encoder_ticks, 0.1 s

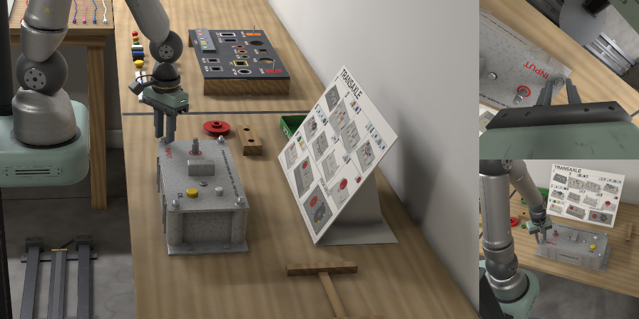R joints 13 7 7 146 -2 27 -44, 321 -30 122, 0 0 -100, -64 77 0, 27. Torso joints 576. Camera 173 -1766 957, 17 87 -46, 99 -16 6
2195,2131,2128,3706,2026,2356,1548,27,576

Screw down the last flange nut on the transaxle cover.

2238,2132,2173,3705,2014,2356,1236,27,576
